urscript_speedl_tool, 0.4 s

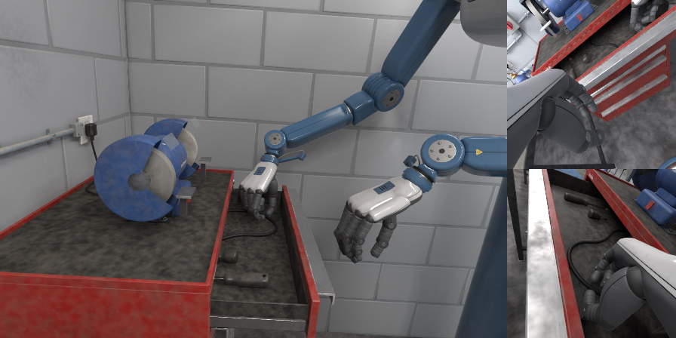R 67 466 974, 14 98 -11, -61 -1 -79, 6, tips 24 46 154, 25 86 156, 9 61 105, -14 57 94, -30 56 84. L 290 383 666, 0 100 0, 100 0 1, 40, tips 21 -36 177, 30 -97 178, 6 -97 178, -18 -98 173, -39 -101 155. Camera 1315, 2 28 96, 100 -6 0

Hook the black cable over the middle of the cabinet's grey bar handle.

speedl(in_tool([0.000, -0.001, 0.000, 0.00, 0.00, 0.00]), a=5) # right
rq_move(255) # right
set_thumb([0.002, 0.007, 0.000]) # right
set_index([0.003, -0.014, -0.001]) # right
set_middle([0.000, 0.000, 0.000]) # right
set_ring([0.000, 0.000, 0.000]) # right
set_little([0.000, 0.000, 0.000]) # right
speedl(in_tool([0.000, 0.000, 0.000, 0.00, 0.00, 0.00]), a=5) # left
rq_move(180) # left
set_thumb([0.000, 0.000, 0.000]) # left
set_index([0.000, 0.000, 0.000]) # left
set_middle([0.000, 0.000, 0.000]) # left
set_ring([0.000, 0.000, 0.000]) # left
set_little([0.000, 0.000, 0.000]) # left
